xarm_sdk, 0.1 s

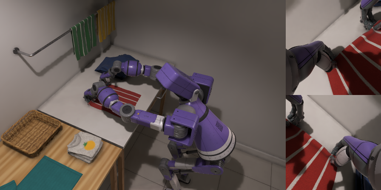R 775 -106 833, -3 0 -100, 99 13 -3, 7, tips 17 42 119, 20 61 123, 4 68 123, -13 69 122. L 770 85 833, -3 0 -100, -99 14 3, 6, tips 17 -43 118, 21 -61 123, 4 -67 123, -12 -69 122. Base. Camera -8 1027 2032, 27 -67 -69, -90 -42 5
right.set_servo_cartesian([775.3, -106.3, 832.6, -178.2, -0.4, 97.6])
right.set_gripper_position(65)
right.move_thumb(17.0, 42.1, 119.1)
right.move_index(20.3, 61.2, 122.7)
right.move_middle(3.8, 67.6, 123.1)
right.move_ring(-12.6, 68.6, 121.9)
left.set_servo_cartesian([770.3, 84.5, 832.6, 178.2, -0.2, -98.0])
left.set_gripper_position(57)
left.move_thumb(17.0, -42.8, 118.5)
left.move_index(20.9, -61.2, 122.7)
left.move_middle(4.5, -67.4, 123.1)
left.move_ring(-12.3, -69.0, 121.6)
base.move(0.0, 0.0, 0.0)

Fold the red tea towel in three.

right.set_servo_cartesian([773.4, -106.9, 830.8, -177.9, -0.3, 97.7])
right.set_gripper_position(0)
right.move_thumb(17.8, 52.2, 115.1)
right.move_index(20.3, 52.9, 120.7)
right.move_middle(3.8, 61.0, 122.6)
right.move_ring(-12.6, 63.0, 121.9)
left.set_servo_cartesian([769.2, 85.1, 830.5, 177.9, -0.1, -98.0])
left.set_gripper_position(0)
left.move_thumb(17.4, -51.4, 116.1)
left.move_index(20.0, -54.2, 120.3)
left.move_middle(4.4, -60.8, 122.6)
left.move_ring(-12.3, -63.5, 121.6)
base.move(0.1, 0.0, 0.0)
